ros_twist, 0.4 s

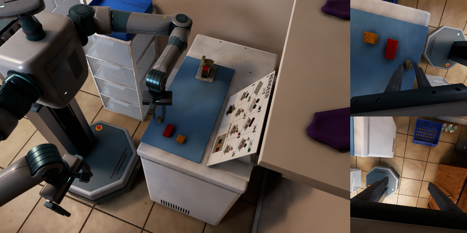R 393 -408 1082, 0 0 -100, 0 -100 0, 128. L 480 74 903, 0 0 -100, -95 -32 0, 34. Base. Camera 768 -540 1927, -17 52 -84, 94 34 1

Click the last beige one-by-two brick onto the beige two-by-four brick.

right_twist: {linear: {x: 0.000, y: 0.000, z: 0.000}, angular: {x: 0.00, y: 0.00, z: 0.00}}
right_gripper: {position: 0.128}
left_twist: {linear: {x: 0.000, y: 0.000, z: -0.046}, angular: {x: 0.00, y: 0.00, z: 0.00}}
left_gripper: {position: 0.034}
cmd_vel: {linear: {x: 0.000, y: 0.000}, angular: {z: 0.000}}
